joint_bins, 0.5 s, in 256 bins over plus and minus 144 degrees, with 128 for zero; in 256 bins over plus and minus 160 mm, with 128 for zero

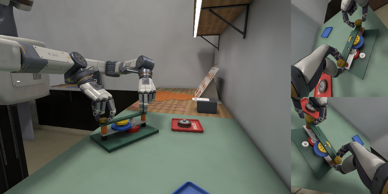R joints 92 32 -96 119 53 -90 99, 511 -73 923, 0 0 -100, 99 -17 0, 32, tips 15 23 125, 24 70 126, 6 71 126, -9 41 57, -22 41 51. L joints 79 32 -75 76 99 -66 -37, 626 89 922, 0 1 -100, -26 97 1, 31, tips 16 -23 124, 24 -69 125, 5 -71 125, -10 -41 57, -22 -41 52. Torso joints 638. Base. Camera 781 -603 1121, -20 96 -20, 98 20 0

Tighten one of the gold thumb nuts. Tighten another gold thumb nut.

131 138 125 126 142 158 80 99 128 128 128 128 128 128 128 127 128 127 128 132 128 127 132 130 130 122 143 96 128 190 99 127 128 128 128 128 128 129 128 128 128 128 132 128 129 132 128 128 128 128
